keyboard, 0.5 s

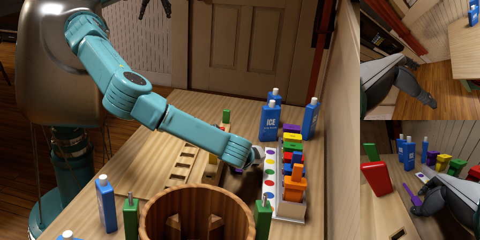R 180 612 850, -21 82 53, 93 0 37, 24, tips 14 20 124, 15 75 126, 6 43 74. L -102 324 1483, 0 100 0, -96 0 -29, 96, tips 15 12 123, 21 -106 124, 4 -106 125. Base. Camera 628, 0 48 88, 100 0 0

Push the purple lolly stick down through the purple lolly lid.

R> d14 f1 s5 i6 e5 j2
